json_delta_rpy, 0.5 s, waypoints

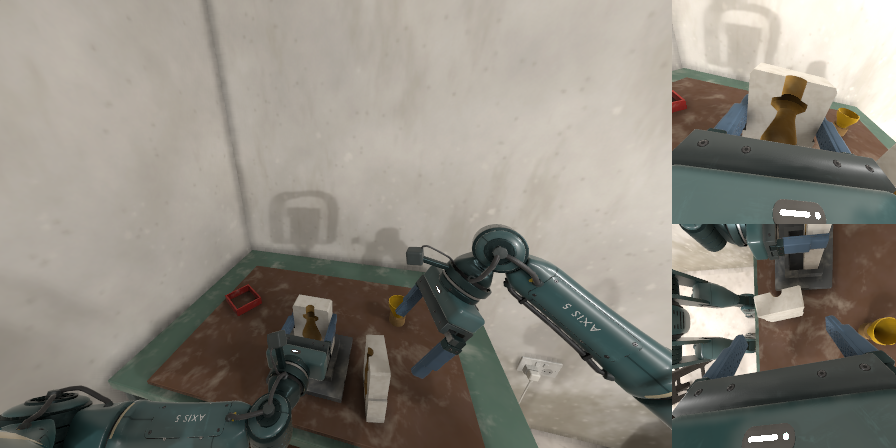R 426 -34 194, -10 46 -88, 98 22 0, 110. L 477 168 131, 100 3 -1, 3 -100 0, 80. Base. Camera 119 23 539, 88 23 -41, 25 -97 0

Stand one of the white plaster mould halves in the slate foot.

{"right": {"position": {"x": -0.4, "y": 0.0, "z": 0.0}, "rotation": {"roll": 0.1, "pitch": 0.1, "yaw": 0.1}}, "left": {"position": {"x": 0.1, "y": 0.5, "z": -12.4}, "grip": 0.64}, "base": {"forward": -0.1, "left": -0.1, "turn_left": 0.0}}
